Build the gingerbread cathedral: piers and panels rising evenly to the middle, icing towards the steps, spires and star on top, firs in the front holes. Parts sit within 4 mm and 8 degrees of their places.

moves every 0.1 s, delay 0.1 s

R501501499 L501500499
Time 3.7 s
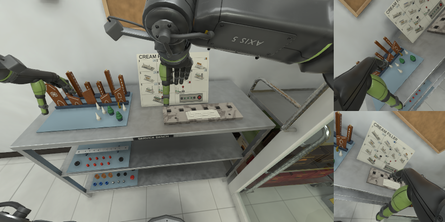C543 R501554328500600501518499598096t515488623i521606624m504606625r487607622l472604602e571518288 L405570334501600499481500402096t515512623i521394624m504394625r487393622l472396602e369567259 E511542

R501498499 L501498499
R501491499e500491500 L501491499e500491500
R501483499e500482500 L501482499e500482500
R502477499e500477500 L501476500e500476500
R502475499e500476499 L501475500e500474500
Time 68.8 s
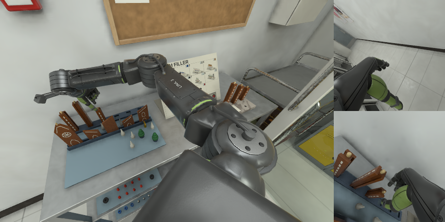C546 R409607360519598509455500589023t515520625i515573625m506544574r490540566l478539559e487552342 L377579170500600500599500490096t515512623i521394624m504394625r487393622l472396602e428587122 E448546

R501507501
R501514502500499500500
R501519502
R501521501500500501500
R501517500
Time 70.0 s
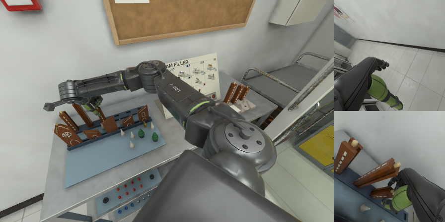C546 R409617361518598509455500589023t515520625i515573625m506544574r490540566l478539559e487558342 L377579170500600500599500490096t515512623i521394624m504394625r487393622l472396602e428587122 E448546

Rt500505500i500495500
Rt500505500i500495500
Rt500505500i500495500
Rt500505500i500495500
Rt500501500i500499500
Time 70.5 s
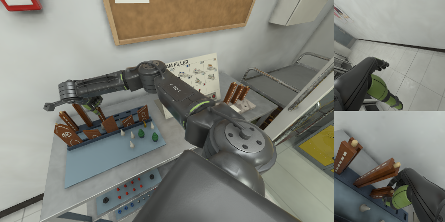C546 R409617361518598509455500589011t515529625i515565626m506544574r490540566l478539559e487558342 L377579170500600500599500490096t515512623i521394624m504394625r487393622l472396602e428587122 E448546

Rt500505498i500494498r500500499
Rt501510497i501489497m500500497r500500497l501500498
Rt501513496i502487496
Rm500500497r500500497l501500497
Rt501513496m500500497r500500497
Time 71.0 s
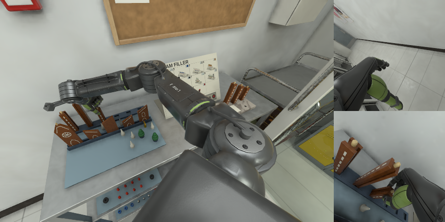C546 R409617361518598509455500589009t515530624i516564625m506544571r490540563l479540557e488558342 L377579170500600500599500490096t515512623i521394624m504394625r487393622l472396602e428587122 E448546

Rm500500497r500500497l500500498
Rm500500497r500500497l500500498
hold
R501499500i502487496m500500497r500501497l500501498
R501492500
R501483500i501487496m500500497l500501498
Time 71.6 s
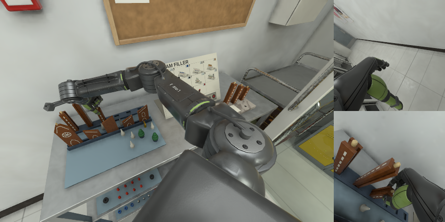C546 R409616361518598509455500589009t515530624i516564625m507544566r490541558l479540553e488557342 L377579170500600500599500490096t515512623i521394624m504394625r487393622l472396602e428587122 E448546

R501474500m500500497r500501498l500501498
R502468500
R506461500
R511455501m500501500r499502499
R517456501e516477506
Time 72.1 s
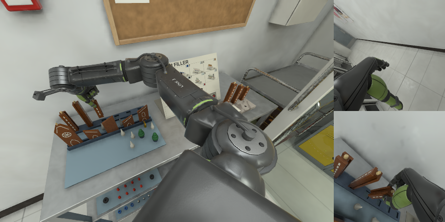C546 R410599361518598509455500589009t515530624i515564625m507544563r490542556l478541551e491549343 L377579170500600500599500490096t515512623i521394624m504394625r487393622l472396602e428587122 E448546

R524461501e520477507
R532468502
R539477502
R544483503
R548489503
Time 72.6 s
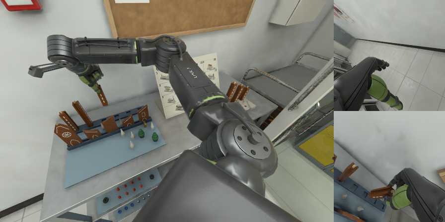C546 R426580361517598510455499589010t515530624i515564625m507545563r490543556l478542551e507541349 L377579170500600500599500490096t515512623i521394624m504394625r487393622l472396602e428587122 E448546

R551495503
R551499503
R552500503
R552500503e550504500
R552501503e550504496
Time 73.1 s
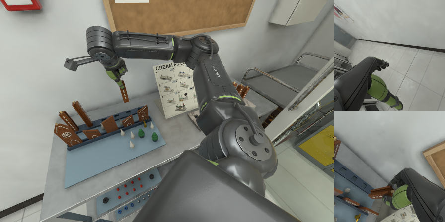C546 R454578363517598510455499589010t515530624i515564625m507545563r490543556l478542551e534543352 L377579170500600500599500490096t515512623i521394624m504394625r487393622l472396602e428587122 E448546

R552501503
R552501503
R552500503
R552500503
R551500503
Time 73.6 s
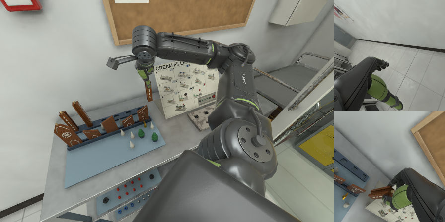C546 R482578365517598510455499589009t515530624i515564625m507545563r490543556l478542551e562550345 L377579170500600500599500490096t515512623i521394624m504394625r487393622l472396602e428587122 E448546

R551501503
R551501503
R551501503
R552502503500501499500e536521465
R551507504e533522462
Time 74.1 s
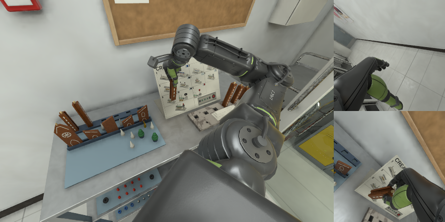C546 R511578367518598510455499589009t515530624i515564625m507545563r490543556l478542551e585560328 L377579170500600500599500490096t515512623i521394624m504394625r487393622l472396602e427587122 E448546

R548513503t500512497e529522460
R542520503
R536527502
R529536502
R523544501e512515465
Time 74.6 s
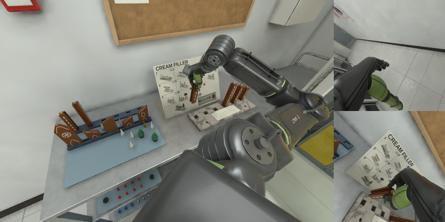C546 R534588368519598509456500590010t514530624i515564625m507545563r490543556l478542551e599570306 L377579170500600500599500490096t515512623i521394624m504394625r487393622l472396602e427587122 E448546

R514544501
R507542501
R503533500
R500522500e501505494
R499512500
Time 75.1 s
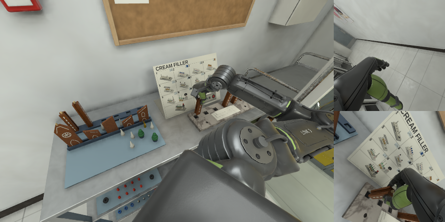C546 R540609369519598509455500589010t514530624i515564625m507545563r490543556l478542551e602574297 L377580170500600500599500490096t515512623i521394624m504394625r487393622l472396602e427587122 E448546

hold
hold
hold
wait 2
R498501501
hold
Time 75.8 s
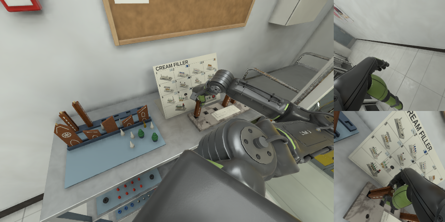C546 R539610369519598509455500590010t514530624i515564625m507545563r490543556l478542551e601574297 L377579170500600500599500490096t515512623i521394624m504394625r487393622l472396602e427587122 E448546

hold
R500501500
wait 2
R499504498501501500500
R499507497502501500500
R499506498
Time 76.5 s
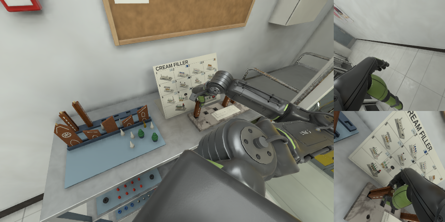C546 R539612368519598511456499590010t514530624i515564625m507545563r490543556l478542551e602574296 L377579170500600500599500490096t515512623i521394624m504394625r487393622l472396602e427587122 E448546

hold
hold
hold
R501505502
R502509503
R501509502
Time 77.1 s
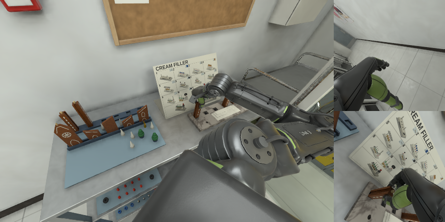C546 R540614369519598511456498590010t514530624i515564625m507545563r490543556l478542551e602574296 L377579170500600500599500490096t515512623i521394624m504394625r487393622l472396602e427587122 E448546

R500507501501501500500
R500507500
R500507500500500500500
R500505500
hold
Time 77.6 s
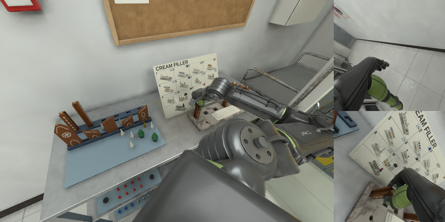C546 R540617369519598511457498590010t514530624i515564625m507545563r490543556l478542551e602575295 L377579170500600500599500490096t515512623i521394624m504394625r487393622l472396602e427587122 E448546

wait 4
R500502500
hold
hold
Rt501506498i501493498
Rt501500500i500499500
Rt500498500i500502500
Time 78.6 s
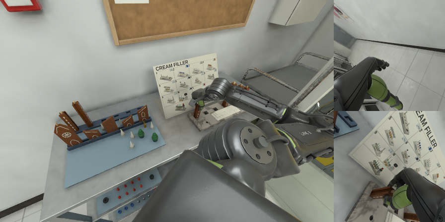C546 R540617369519598511457498590011t514529624i515564625m507545563r490543556l478542551e602575295 L377579170500600500599500490096t515512623i521394624m504394625r487393622l472396602e427587122 E448546

Rt500496500i500504500
Rt500492500i500508500m500500502r500499502l500499502
Ri500508500m500498506r501496503l500499504
Ri500505500m500498507r500499505l500499503
Rt501498500m500499507r500499503l501499505
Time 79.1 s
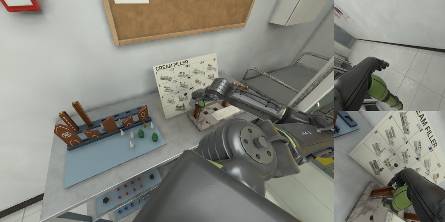C546 R540617368519598511457498590022t514521624i515573625m507543568r490540559l478540554e602575295 L377579170500600500599500490096t515512623i521394624m504394625r487393622l472396602e427587122 E448546

Rm500500505r500501505
Rl501499504
Rm500500502r500501503l500500502
Rr500500502l500500501
hold
Rr500499501
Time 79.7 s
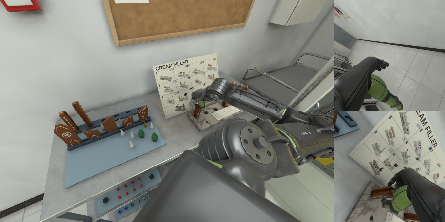C546 R540617369519598511457498590023t515520624i515574625m507543574r490541565l478539559e602575295 L377579170500600500599500490096t515512623i521394624m504394625r487393622l472396602e427587122 E448546

Rr500499501
hold
R499496500
R498488500e499500503
R490482499500499500500e497500510
R476480498500498500500e494496522
R463483497499495500500e490493533
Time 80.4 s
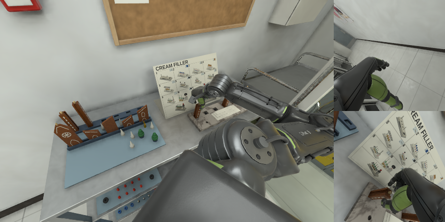C546 R537611368518598512456498590023t515520624i515574625m507543574r490540566l478539559e600574300 L377579170500600500599500490096t515512623i521394624m504394625r487393622l472396602e427587122 E448546

R455488496499492501500
R450492495499489501500
R450493494499486502500
R452493494498483502500
R453493495498482502500
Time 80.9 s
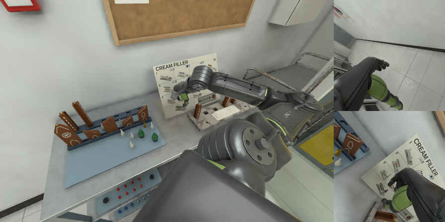C546 R511604365514598513439498579023t515520624i515574625m507543574r490540566l478539559e591567321 L377580170500600500599500490096t515512623i521394624m504394625r487393622l472396602e428587122 E448546

R453493496498482502500
R454493495498482502500
R454493495498482502500
R454493496498482502500
R454493496498482502500
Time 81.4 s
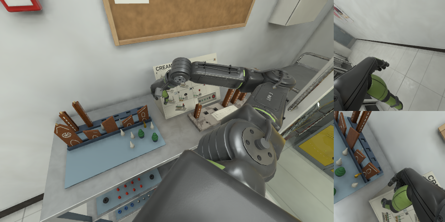C546 R486600362507599513416499554023t515520624i515574625m507543574r490540566l478539559e577557337 L377580170500600500599500490096t515512623i521394624m504394625r487393622l472396602e428587122 E448546

R453493495498482501500
R454493495497482501500
R454493495497483501500e463480518
R454493496498483501500
R453492496498482501500
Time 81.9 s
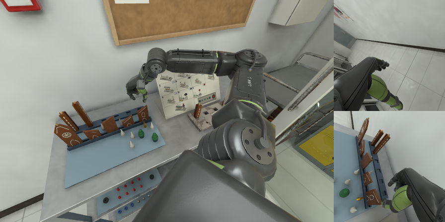C546 R460595359502600509403500523023t515520624i515574625m507543574r490540566l478539559e556546348 L377579170500600500599500490096t515512623i521394624m504394625r487393622l472396602e427587122 E448546

R453493495497482501500
R454493496498482501500
R455493496498482500500
R454493495498482500500
R453493495498482500500
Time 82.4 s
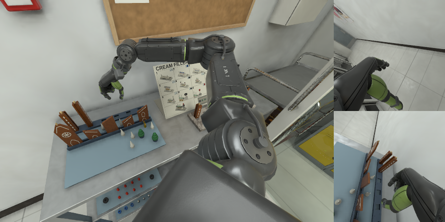C546 R434591357500600505401501488023t515520624i515574625m507543574r490540566l478539559e529542352 L377579170500600500599500490096t515512623i521394624m504394625r487393622l472396602e428587122 E448546

R453493495498483500500e445498496
R452493496498484500500
R451492496499486500500
R453495495499490500500
R456498496499493500500
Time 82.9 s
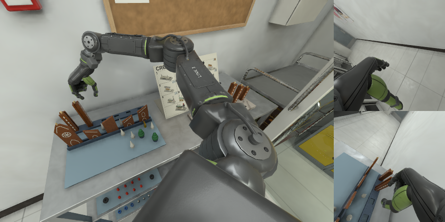C546 R407587354500600501409501459023t515520624i515574625m507543574r490540566l478539559e497543346 L377579170500600500599500490096t515512623i521394624m504394625r487393622l472396602e428587122 E448546

R466503497500496500500
R480509498
R492510500
R499505502
R501502501
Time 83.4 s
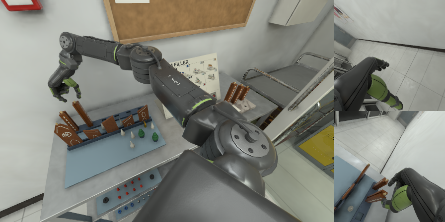C546 R394589352501600500411501455023t515520624i515574625m507543574r490540566l478539559e483546338 L377579170500600500599500490096t515512623i521394624m504394625r487393622l472396602e428587122 E448546

hold
hold
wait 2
R502499500
hold
R502500500
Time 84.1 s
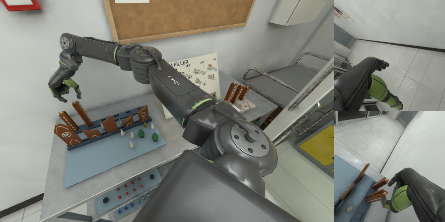C546 R395589352501600501411501455023t515520624i515574625m507543574r490540566l478539559e484546339 L377579170500600500599500490096t515512623i521394624m504394625r487393622l472396602e428587122 E448546

hold
hold
R500507501
R499515502
R500520501
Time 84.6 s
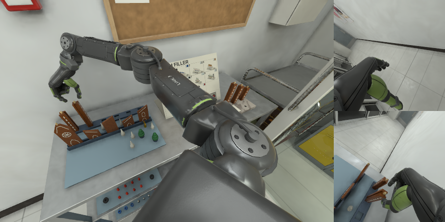C546 R394591353501600500411501455023t515520624i515574625m507543574r490540566l478539559e483548339 L377579170500600500599500490096t515512623i521394624m504394625r487393622l472396602e428587122 E448546

R500520500e499508501
R501517500e499505501
R501512500
hold
R501502500
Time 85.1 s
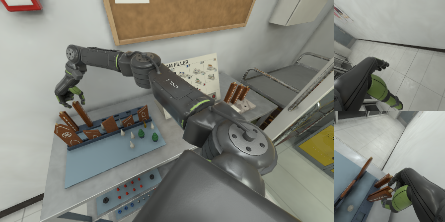C546 R394600353501600500411501455023t515520624i515574625m507543574r490540566l478539559e483551339 L377580170500600500599500490096t515512623i521394624m504394625r487393622l472396602e428587122 E448546

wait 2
Rt500504500i500495500
hold
Rt500504500i500495500
Rt500504500i500495500
Ri500495500
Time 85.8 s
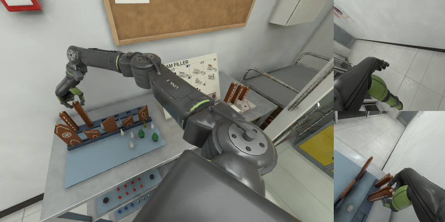C546 R394600353501600500411501455017t515524624i515568625m507543574r490540566l478539559e483551339 L377580170500600500599500490096t515512623i521394624m504394625r487393622l472396602e428587122 E448546

Rt500503500i500495500
Rt499504500i500495500
Rt500504500i501494500
Rt500502500i500497499
Rt501506498i501492497m500500498r500500498l501500499
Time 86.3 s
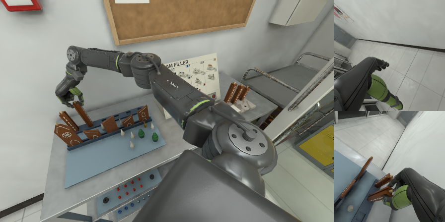C546 R394600353501600500411501455011t515527625i515563626m507543574r490540566l478539559e483551339 L377580170500600500599500490096t515512623i521394624m504394625r487393622l472396602e428587122 E448546

Rt502512497i502488496m500500497r500500497l501500497
Rt501513496i502488496m500500497
Rt501514496i502488496m500500497r500500497l501500497
Rm500500497r500500497
Rt501513497m500500497r500500497l500500498
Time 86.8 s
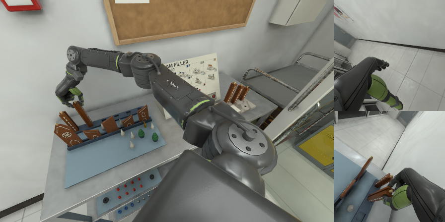C546 R394600353501600501411501455010t515528624i516562625m507544570r490540562l479539556e483551339 L377580170500600500599500490096t515512623i521394624m504394625r487393622l472396602e428587122 E448546

Rm500500497r500500497l500500498
hold
R501496500m500500497r500501497l500501498
R501488500
R501477500m500500497l500501498
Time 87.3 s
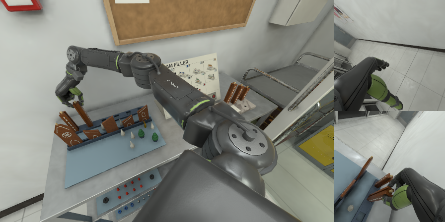C546 R394598353501600500411501455010t515528624i516562625m507544566r491540558l479540553e483550339 L377580170500600500599500490096t515512623i521394624m504394625r487393622l472396602e428587122 E448546

R501469500m500501498r499501499l500501499
R502461500499501500500
R503454500499503500500
R506450500500504500500r500502499e502473496
R510452501501505500500e508471498
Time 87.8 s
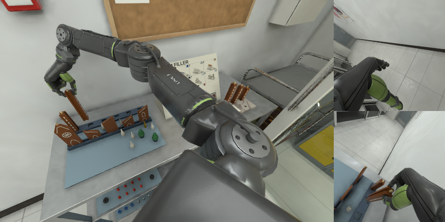C546 R395578353500600500409500458010t515528624i516562625m507545563r490541557l478541551e483539337 L377580170500600500599500490096t515512623i521394624m504394625r487393622l472396602e428587122 E448546

R518456503500507500500e518473504
R526462505500508500500
R535470506500509500500
R542479507500511500500
R548488508499512500500
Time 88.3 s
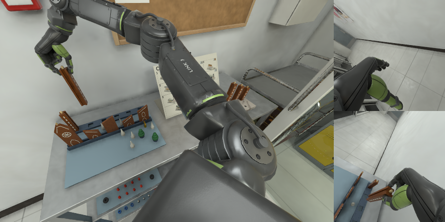C546 R408557355500600500404500472010t515528624i516562625m507545563r490543556l478541551e501528343 L377579170500600500599500490096t515512623i521394624m504394625r487393622l472396602e428587122 E448546

R552496509499513499500
R553503509500513499500e559500511
R553505508500513500500e557502507
R552506508500513500500e554507503
R552507509500513499500e551511500
